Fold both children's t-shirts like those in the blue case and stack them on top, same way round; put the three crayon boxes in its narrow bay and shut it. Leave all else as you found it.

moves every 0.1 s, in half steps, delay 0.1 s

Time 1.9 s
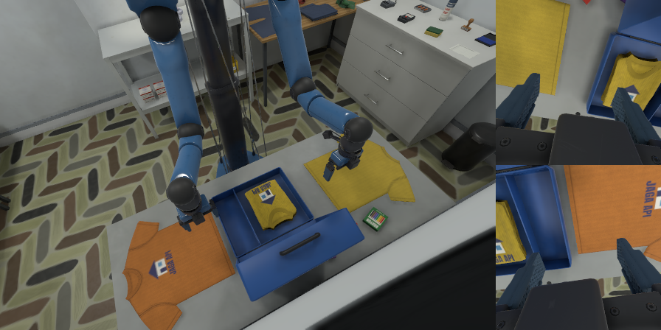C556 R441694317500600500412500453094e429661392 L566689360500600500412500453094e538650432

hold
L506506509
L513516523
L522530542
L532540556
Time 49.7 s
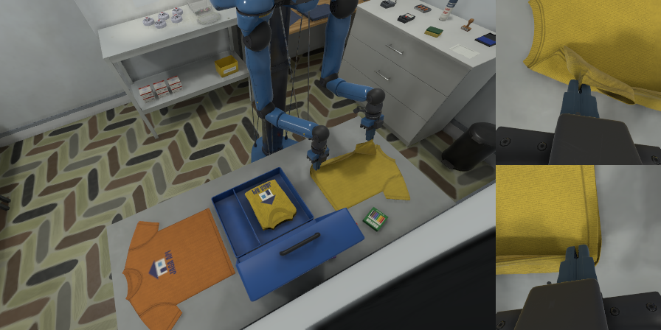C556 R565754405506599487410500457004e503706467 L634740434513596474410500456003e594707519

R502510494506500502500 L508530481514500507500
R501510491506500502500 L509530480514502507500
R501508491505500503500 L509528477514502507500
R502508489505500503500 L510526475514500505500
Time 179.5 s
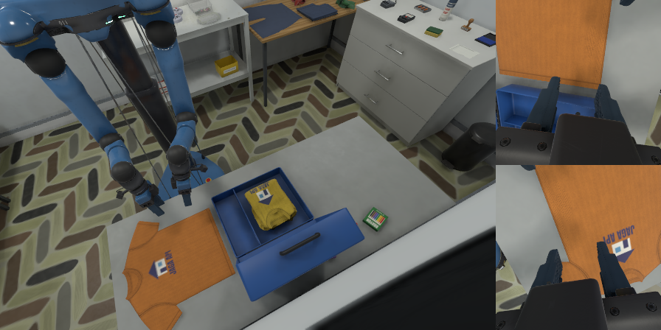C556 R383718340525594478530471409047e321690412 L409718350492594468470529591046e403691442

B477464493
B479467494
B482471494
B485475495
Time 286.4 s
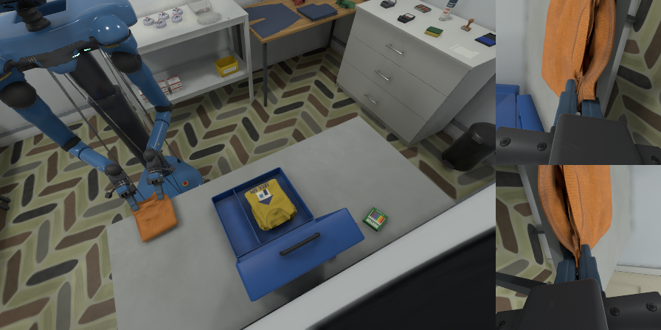C556 R339757356551546427519412458008e240720439 L366757369523546414480588542009e356719499

hold
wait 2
R501490498503500502500 L503490499503500502500
R502478497509500504500 L504478498507500504500
R503468495514500507500 L503468495513500506500
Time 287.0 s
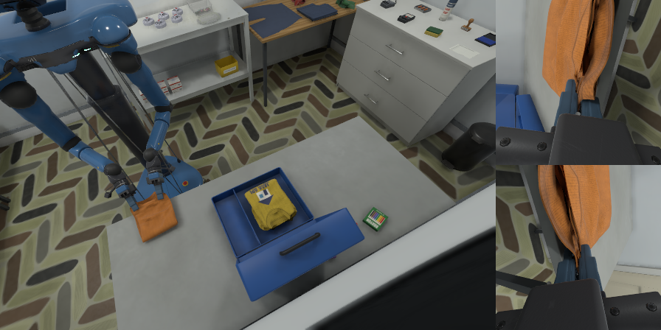C556 R339756356550548428520413456008e241720439 L367755369523548415479588544008e356720499

R502460494516500508500 L502460494517500507500
R504456493519500508500 L503456492519500508500
R504456493519498508500 L503456492520500509500
R503456495519498508500 L503456495520500509500
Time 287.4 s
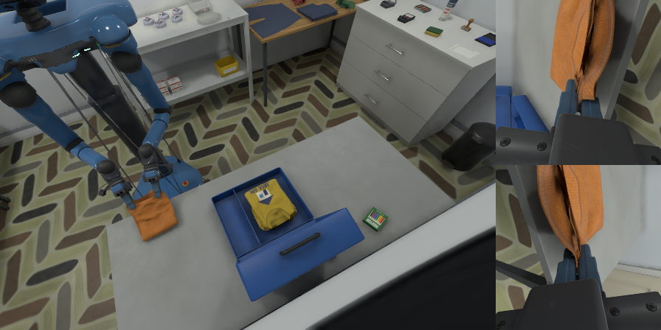C556 R339747354547560435525420445008e245721438 L367747368520559422475580554008e355721494

R502456497518500510500 L502456497518500510500
R499454502518500510500 L498454503518500510500
R495450511519500508500 L495452511519500508500
R492450516519500508500 L492450516519500508500
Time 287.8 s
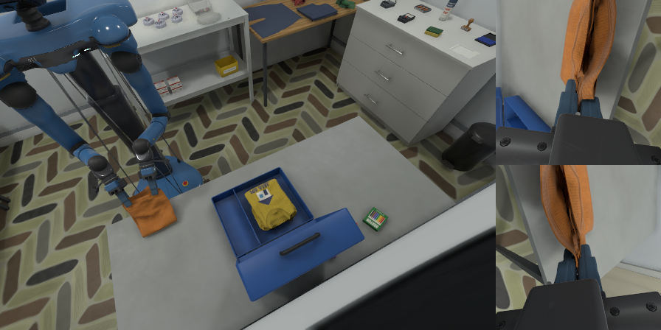C556 R339737355544571445531430435008e253722433 L367736368515571431469570565008e355722485

R490452518519500508500 L489450519519500508500
R489452519518500510500 L490452522519500508500
R489454524518502510500 L489456524517500507500
R485460533514502507500 L486462532514500507500
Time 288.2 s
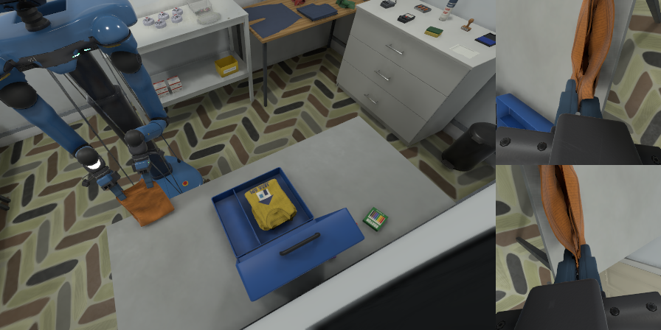C556 R337726359539580455535442427008e260722427 L365726372510580441466559573008e355723475

R483468539511500505500 L483468539513500506500
R484478535509500504500 L483476536509500504500
R488484525508500503500 L486484527506500502500
R493492514 L494492513
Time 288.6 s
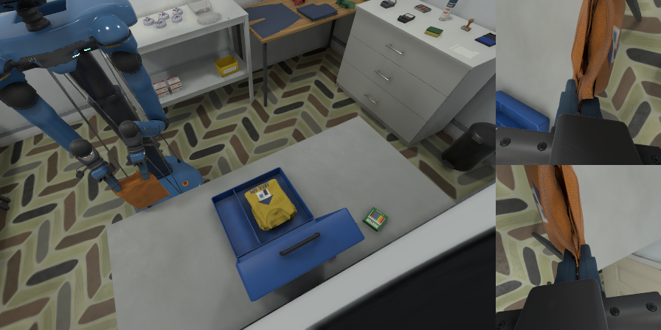C556 R334720366535585461537449422008e264722424 L361719380507585447464551578008e355722471

L499498502502500501500
hold
hold
R500498500
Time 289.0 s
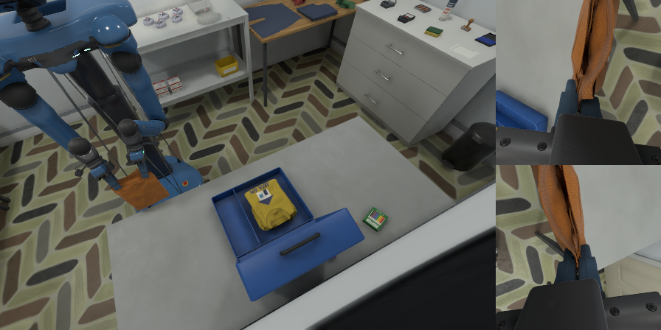C556 R333719367535586462537450422008e264722424 L361719381507585448464551578008e355722471

R500492500e500494500 L500492500e501494498
R500480500e500480500 L500480500e501480498
R500466500e500466500 L500466500e500466500
R500456500e503458499 L500456500e499458497
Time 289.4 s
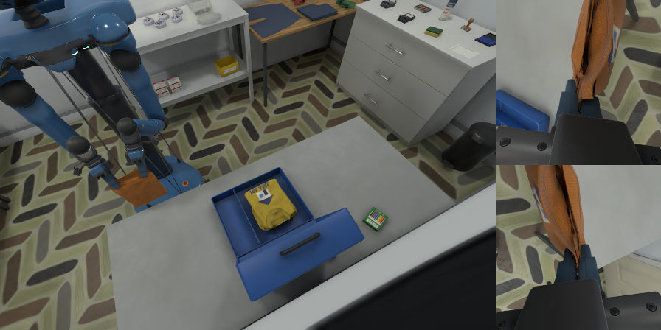C556 R333716367535586462537450422008e264720424 L361716381507585448464550578008e355720470

R500446500e508456496 L499446502e500456490
R500448500e506458495 L499448502e501458491
R500456500e501460498 L500458500e499460497
R499462502e499460502 L502462501e500460500
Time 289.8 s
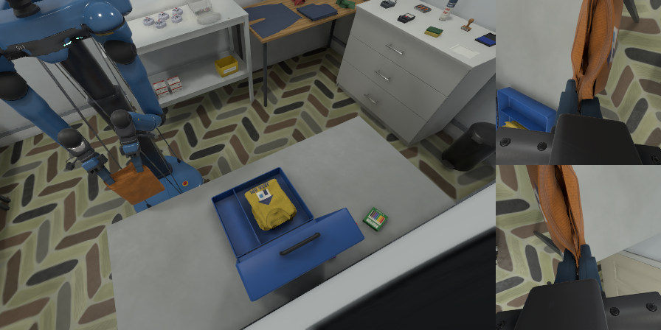C556 R333704367535586462537450422008e266709423 L361704381507585448464551578008e355709469

R499462502e499460502 L502462501e500460500
R500460500e500460500 L499460502e501460498
R500462500e499460502 L499462502e500460500
R500462500e499460502 L500462500e500460500
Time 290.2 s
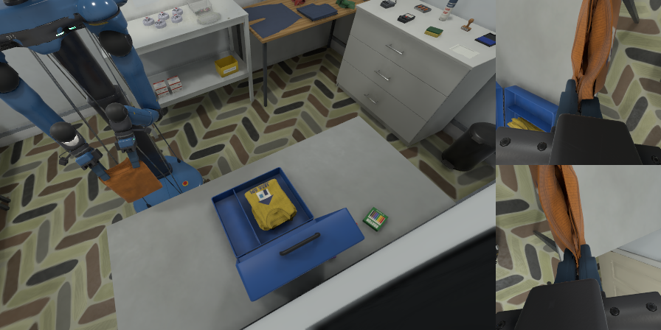C556 R333696367535586462537450422008e266702423 L361696381507585448464550578008e355702469

R500460500e500460500 L500460500e500460500
R500464500e496460502 L500464500e501460503
R499476502e490464508 L500476500e500464510
hold
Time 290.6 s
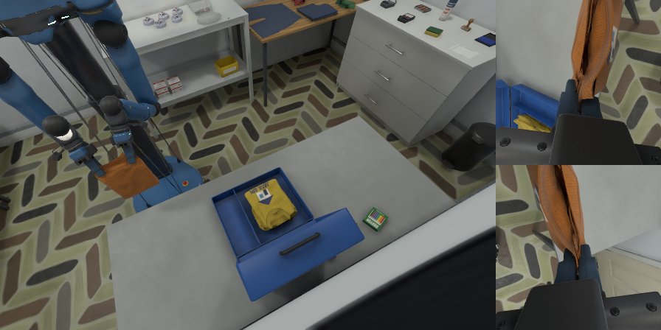C556 R333688367535586462537450422008e265693424 L361688381507585448464550578008e355693469

hold
hold
hold
R501498498
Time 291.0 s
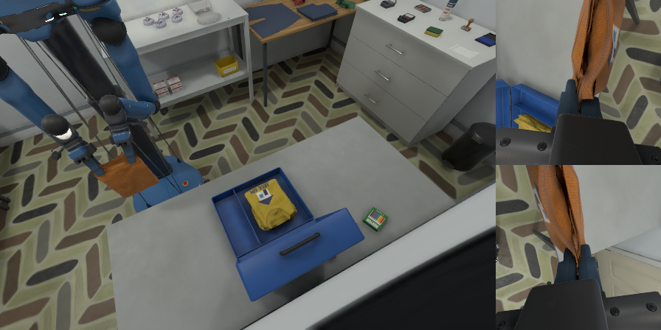C556 R333688367535586462537450422008e264691424 L361688381507585448464550578008e355691471

hold
B501503500
B504508500
B508515500
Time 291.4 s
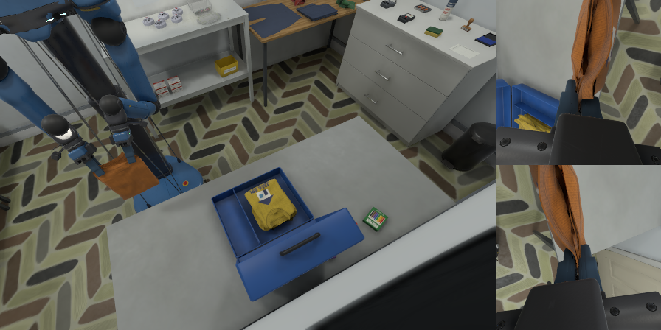C556 R334688367535586462537450422008e265691424 L361688381507585448464551578008e356691471

B511521501
B514528501
B517534501
B519539500
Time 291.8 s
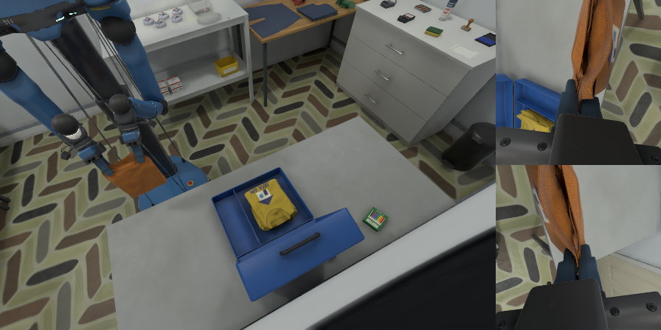C556 R348688367535586462537450422008e279691424 L376688381507585448463551578008e370691471

B521544500
B524548501
B526552501
B528555501
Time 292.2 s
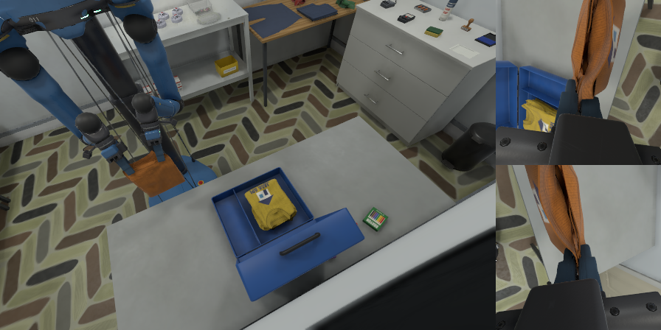C556 R368688367535586462537450422008e296691424 L396687381507585448463551578008e387691471

B529559501
B530561502
B531562501
B532563501
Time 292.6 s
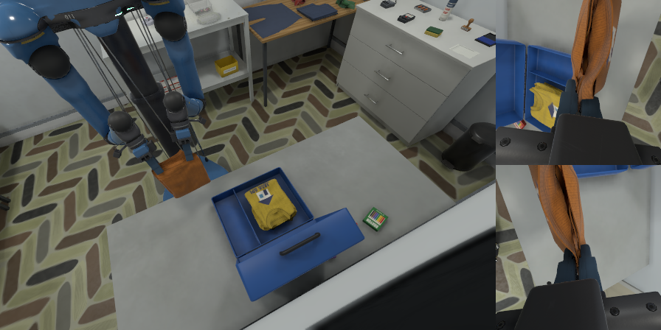C556 R398688367535586463538450422008e325691423 L426688381507585448463550578008e416691470

B532563501
B531562501
B530561501
B529559501
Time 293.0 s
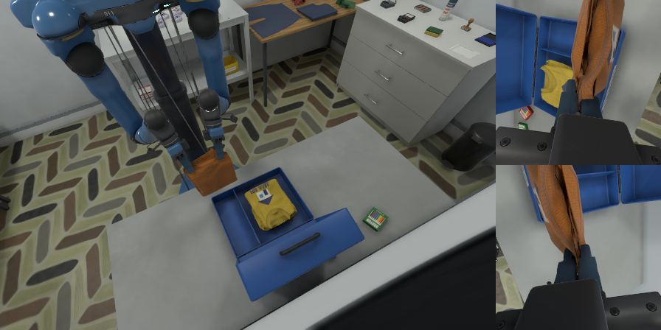C556 R434688367535586463538450422008e364691423 L461688380507585448463550578008e455691470

B528556501
B526553501
B525550501
B523545501
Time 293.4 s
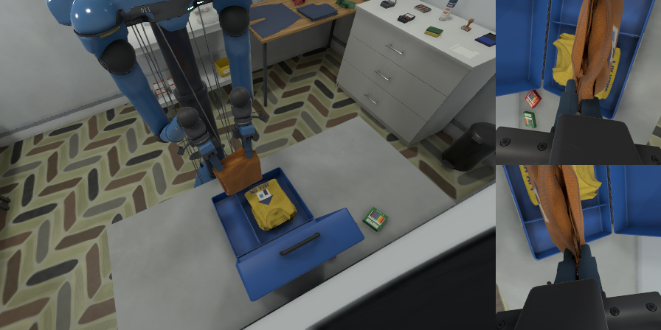C556 R458688367535586463538450422008e385691423 L485688381507585448462550578008e475691471

B520540501
B517534501
B514529501
B511522500
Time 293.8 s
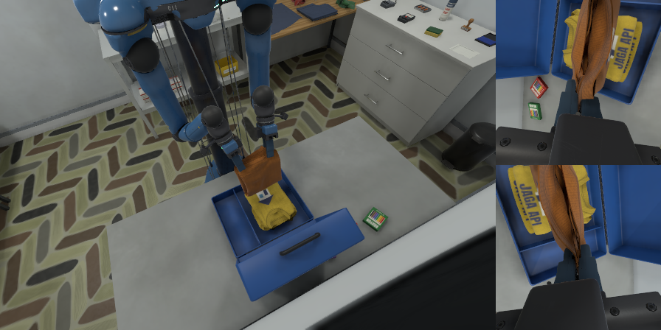C556 R478688367535586463539450422008e405691423 L505688381507585448462550578008e496691471

B508516500
B505510500
hold
hold
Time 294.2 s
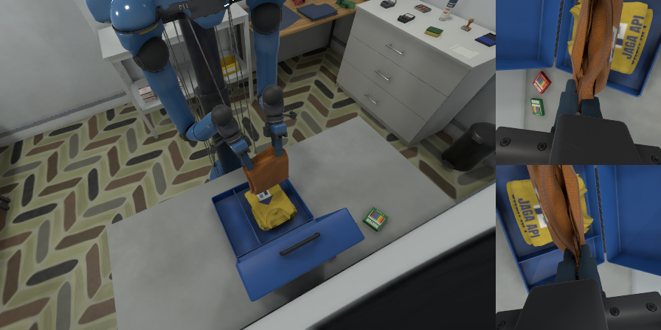C556 R485688367536586463539450422008e414691423 L512688381507585448462550578008e504691471

hold
hold
hold
hold
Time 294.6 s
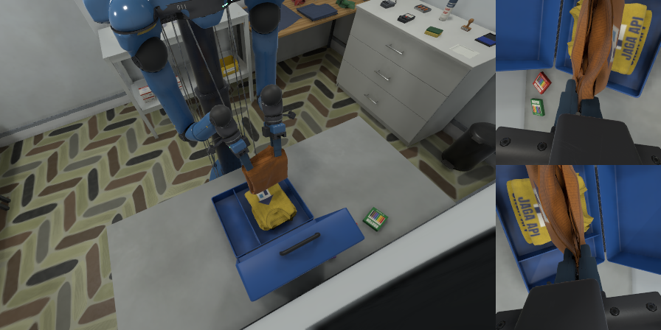C556 R483688367536586463538450422008e414691423 L511688381508585448462551578008e504691471

hold
hold
hold
hold
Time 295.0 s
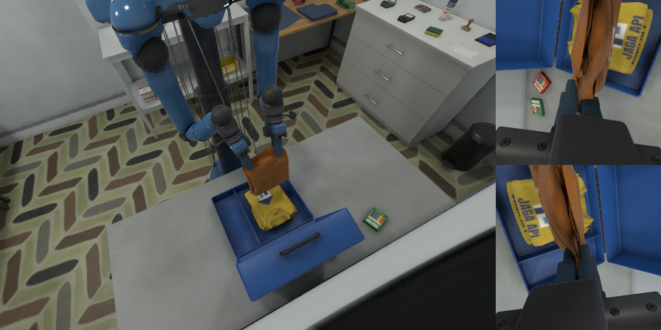C556 R484688367536586463539450422008e414691423 L512688381507585448462550578008e504691471

hold
hold
hold
hold
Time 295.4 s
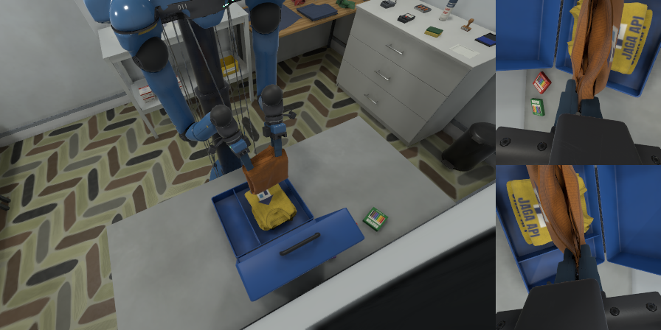C556 R484688367536586463538450422008e414691423 L511688381507585448462551578008e504691471

hold
hold
hold
hold
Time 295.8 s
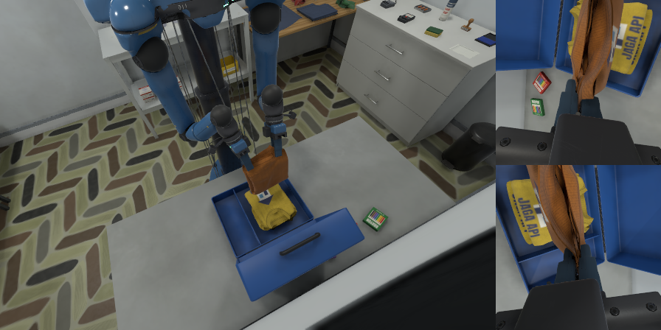C556 R484688367536586463538450422008e414691423 L511688381507585448462551578008e504691471

R495506504502500501500 L495506504502500501500
R490512508503500502500 L490514508503500502500
R485520512508498503500 L485520512508498503500
R481526514509498504500 L481526514509498504500
R481528514509500504500 L480528515509498504500
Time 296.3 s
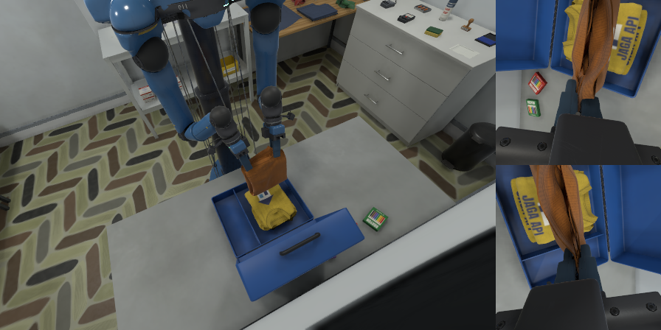C556 R482690368535587466540453421008e412691424 L509690382507587451461548579008e504691472

R481528514509500504500 L480528515509498504500
R481528514508498506500 L481528514511498505500
R484528513507498504500 L484530513510498507500
R488530511509498504500 L488530511508500506500
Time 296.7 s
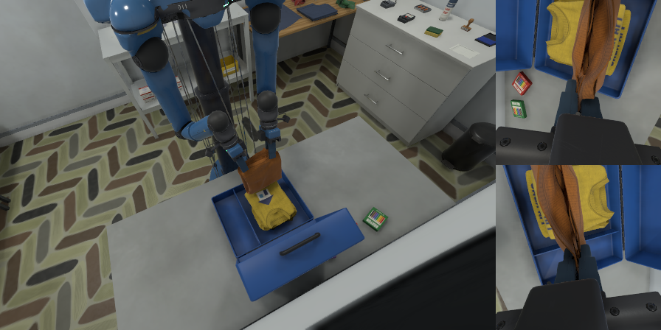C556 R478697371532590472542460419008e408691427 L505697385505590457458541581008e504691475

R491530506509498504500 L492530509509500504500
R492530504508498506500 L494528505509498504500
R494528505508498506500 L494528505509498504500
R495522504508500503500 L494522505507498504500
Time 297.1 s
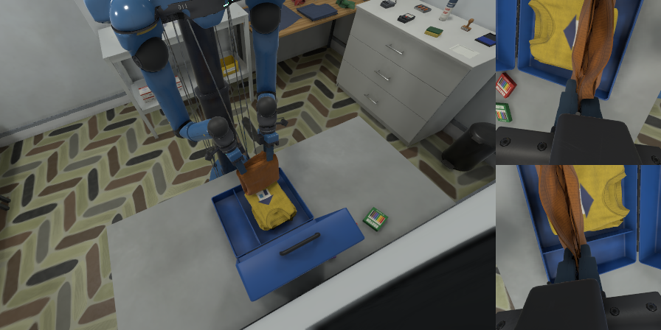C556 R475704373529593478544466417008e406691429 L503704387502593463456533583008e504691477

R496516502506500502500 L495516504505500503500
L499508502503500502500
hold
hold
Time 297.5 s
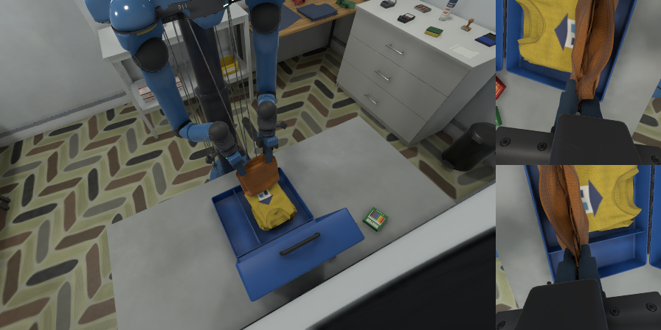C556 R475707374528594482545471416008e405691429 L502707388499594467455529584008e504691477

R500500500
hold
L497498501
hold
L499498502
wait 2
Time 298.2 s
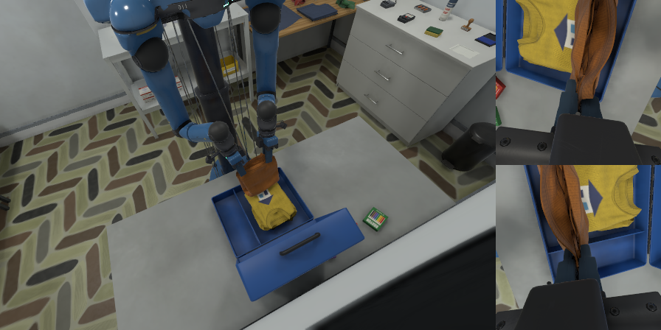C556 R475707374528594482545471416008e405691429 L502707388499594467455529584008e504691477

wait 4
R503500492502500501500 L502502494
R506502485503500502500 L506504485504500501500
R509504477505500503500 L510504475506500502500
R511506469507500504500 L511506469505500503500
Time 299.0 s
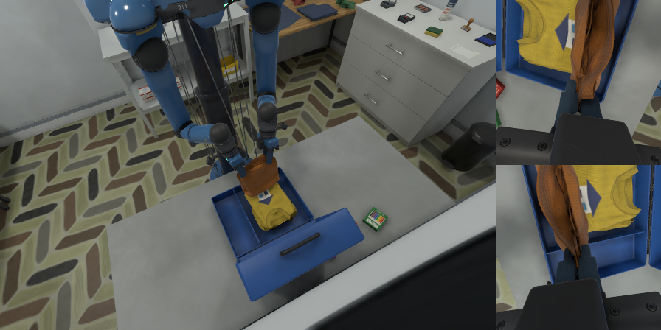C556 R475708371527595483545472415008e407691428 L502708386499595469455527585008e504691475

R512508467507500504500 L514508466507500504500
R512510467507500504500 L515510467508500503500
R514514468509500504500 L514516468509500504500
R515518467511500505500 L514520468511500505500
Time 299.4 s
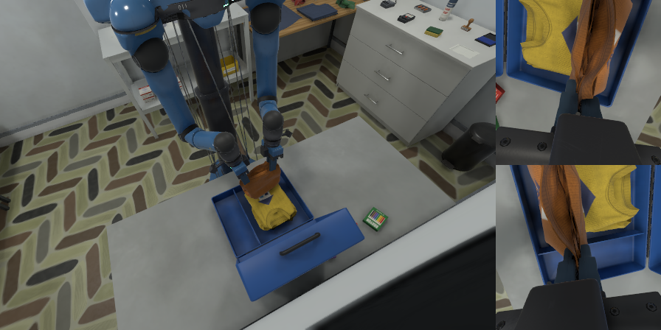C556 R479710364523597489546479414008e414691422 L506710379496596474454522586008e504691466

R515522467513500506500 L518522466513500506500
R517526468513500506500 L518524466513500506500
R518526466513500506500 L518526466513498506500
R517524468512500508500 L517526468513500506500
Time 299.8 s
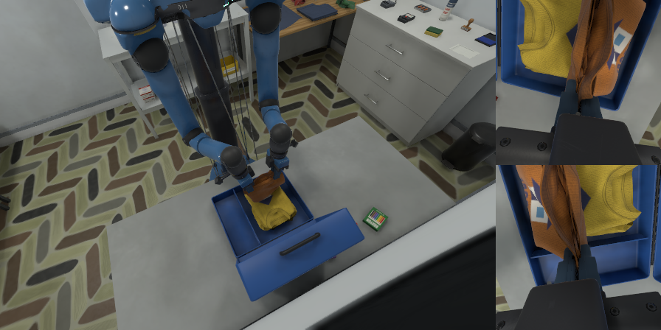C556 R482715357519598498547489412008e421689413 L509715371492598483453511588008e506689456

R516526470512500508500 L517526471513500506500
R515528471513502506500 L516526472513500506500
R516528472514502507500 L516528472513502506500
R515528474514502507500 L517528471514502507500
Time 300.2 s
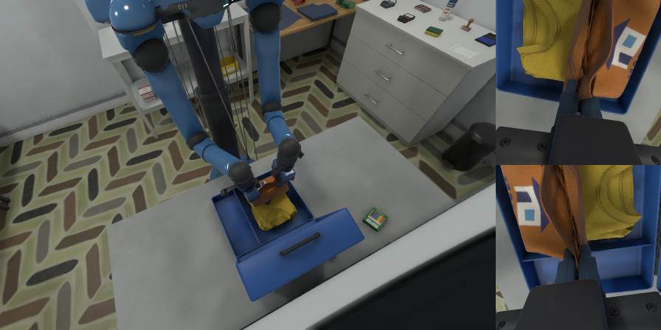C556 R487722349512599509547502412008e429685403 L514722364486599494453498588008e509685443

R515528474514502507500 L516528470514500507500
R515530474514502507500 L515528471514500507500
R515528474514500507500 L515528474514502507500
R514526476516500508500 L516528477516502508500
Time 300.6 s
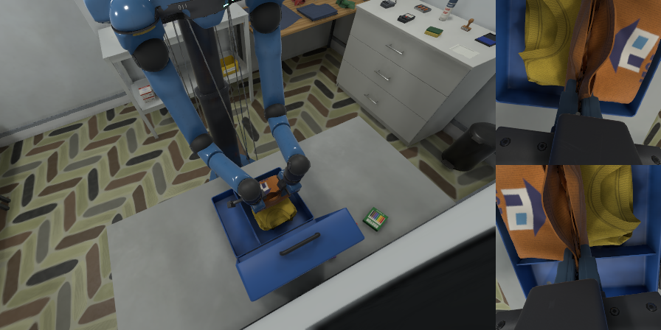C556 R490729343507598520545515412008e436680393 L517729358480598506455485588008e513680432

R513526477516500508500 L515526478518500510500
R513526480516500508500 L513524480518500510500
R510520485514500507500 L511520483514500507500
R505514489511500505500 L507514490509500504500
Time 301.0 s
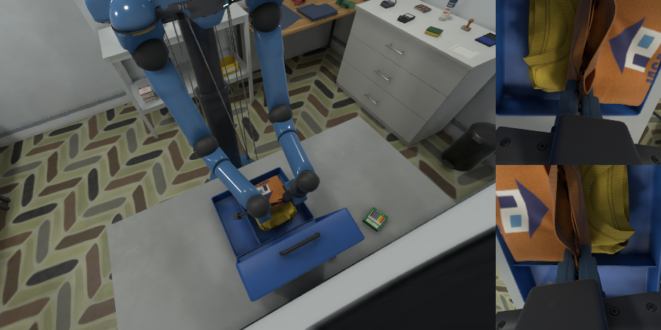C556 R493734340501595531544528415008e442673385 L520734353474595517456472586008e517673422

R501506496 L502506497
R500500500
L499498502
hold
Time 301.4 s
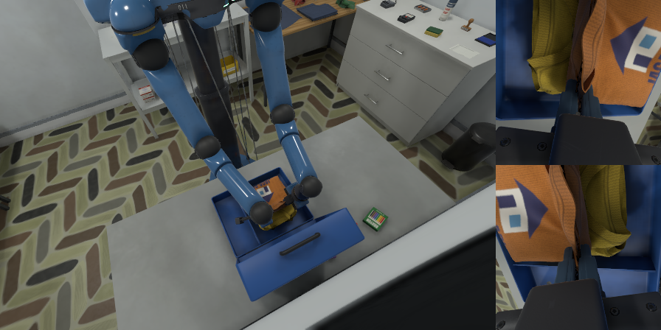C556 R493736338499594534544531416008e445669380 L521736352473594520457470585008e518669418

hold
hold
L500500500502500501500
R498500499 L500500500
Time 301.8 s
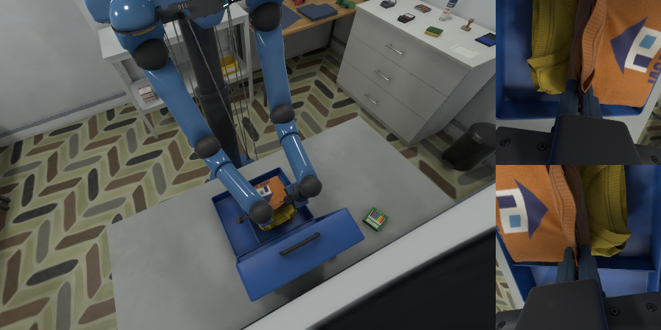C556 R493736338499594534544531416008e445669381 L521736352473594520457470585008e518669418

hold
hold
hold
hold
R502504504500502500500 L502504504
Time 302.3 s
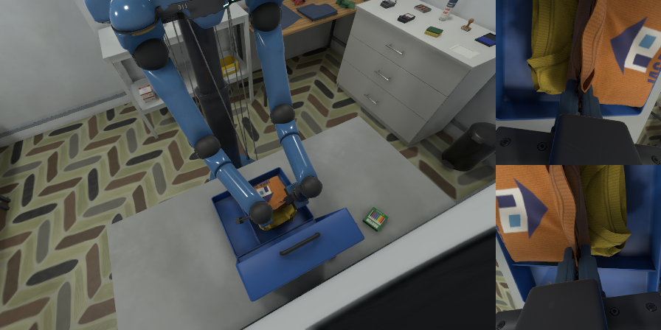C556 R493736338499594534544531416008e444669380 L521736352472594520457469585008e518669417

R502508508 L502510508500498500500
R500510510 L502510511
R502508508501500498512 L502508508500500500512
R503506502 L502506501
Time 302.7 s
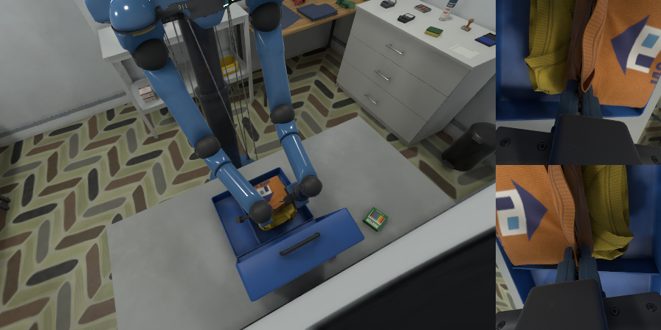C556 R493737340500594534543531415008e444670381 L521737354472594520456469584008e518670419

R503506492500500500526 L504506493500500500526
R506504485498500499500 L507504486498500499500
R508502484497500498513 L508502484497500498536
R510498482494500498500 L510498482494500498500
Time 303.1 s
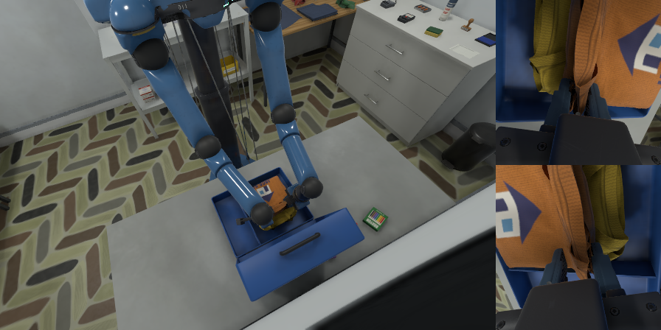C556 R495739338501594534543530415040e445668380 L522739352473594519456470585030e519669417

R510498482492500497500 L510498482492500497509
R513496477489500495500 L511496476489500495500
R515496471487500494500 L515496471487500494500
R515492467486500493500 L515494467486500493500
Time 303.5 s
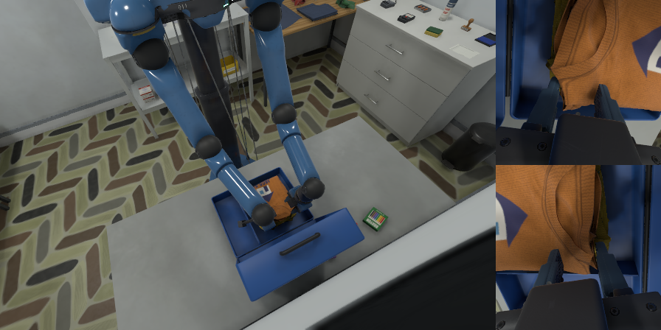C556 R497738333504596527544523413044e446667379 L525738347476596512455477587046e520667416

R514492466484500492503 L515492467486500493500
R514490468482500490500 L514488468482500490500
R515486471480500491500 L515484471481500489500
R513476477478500490500 L513476477481500489500
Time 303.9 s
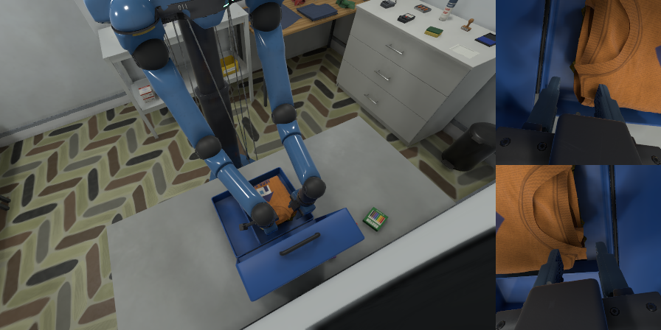C556 R501736326510598515545509411044e446667379 L529736340482598501454491588046e520667416

R510464482479500488500 L510464482478500490500
R504450491481500489500 L503450492478500490500
R500438500480500491500 L500438500481500489500
R495428511478500490500 L496428509479500488500
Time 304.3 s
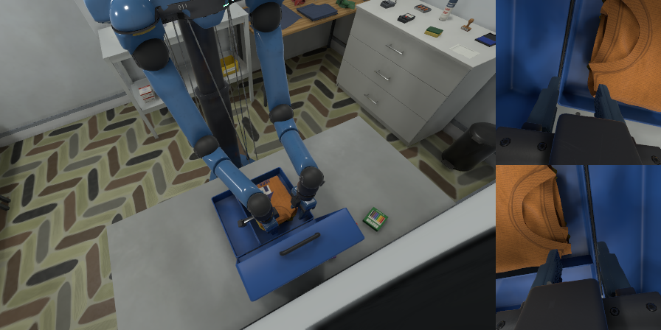C556 R502725322519598497545489412047e441674386 L530725337491598483454511588046e517674424

R489422519478500490500 L489422519476500489500
R488430525481500489500 L486430527480500491500
R486444527484500492500 L486444527484500492500
R490470518491500496500 L492470516
